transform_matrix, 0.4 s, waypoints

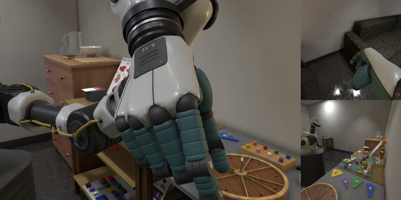R -379 -660 1082, -8 -45 -89, -98 19 0, 32, tips 15 14 124, 15 79 125, 6 44 74, -10 40 66, -21 39 60. Base. Camera -594 -624 1210, 96 11 -27, 11 -99 0
matrix: -0.174 -0.981 -0.084 -0.379 -0.873 0.193 -0.447 -0.660 0.455 -0.004 -0.890 1.082; gripper: 0.032; thumb: 0.015 0.014 0.124; index: 0.015 0.079 0.125; middle: 0.006 0.044 0.074; ring: -0.010 0.040 0.066; little: -0.021 0.039 0.060
base: 0.000 0.000 0.000

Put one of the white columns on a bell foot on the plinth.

matrix: 0.025 -1.000 0.018 -0.249 -0.919 -0.030 -0.393 -0.746 0.394 -0.006 -0.919 1.093; index: 0.015 0.080 0.125; little: -0.021 0.039 0.059
